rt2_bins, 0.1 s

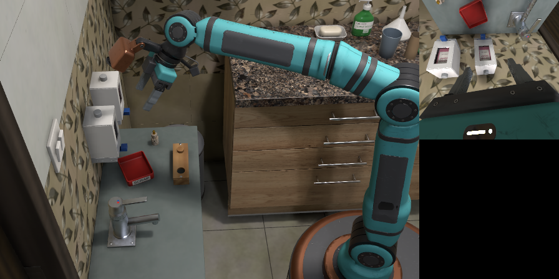R 777 1 345, 46 28 -84, -52 85 0, 80. Camera 365 931 1202, 17 -68 -72, -97 -24 0

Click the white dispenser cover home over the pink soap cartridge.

0 128 128 128 128 128 128 71
